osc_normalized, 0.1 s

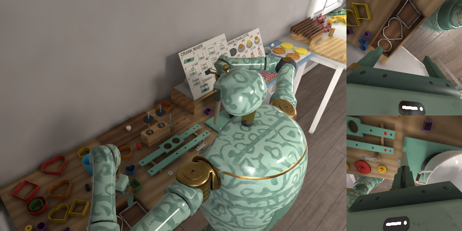R 443 -364 1058, 0 0 -100, 39 -92 0, 8. L 256 415 1118, -1 1 -100, -86 -50 0, 110. Base. Camera -271 621 1943, 56 -51 -65, -67 -74 0

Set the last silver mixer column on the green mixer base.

[-0.084, -0.063, -0.008, 0.006, 0.000, 0.153, 1.00, 0.000, 0.000, 0.000, 0.000, 0.000, 0.000, -1.00, 0.000, 0.000, 0.000]
